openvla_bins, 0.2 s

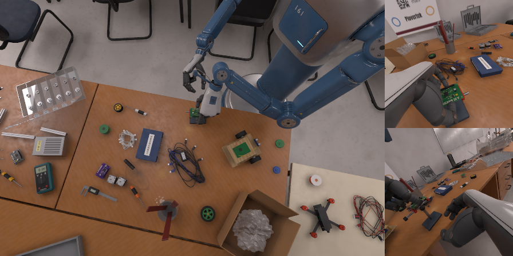R 34 -241 1236, 30 91 28, -94 33 -9, 40, tips 21 36 176, 34 97 178, 9 97 178, -15 57 94, -31 55 84. L 25 -84 1134, -36 24 90, 0 -97 26, 32, tips 21 -30 159, 22 -104 162, 9 -64 89, -14 -61 79, -31 -59 72. Camera 1977, 0 -25 -97

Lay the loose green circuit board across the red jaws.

128 128 128 128 128 128 74 128 128 128 128 128 128 128 128 128 128 128 128 128 128 128 128 128 128 128 128 128 75 127 135 138 128 125 137 128 129 134 129 129 130 128 129 129
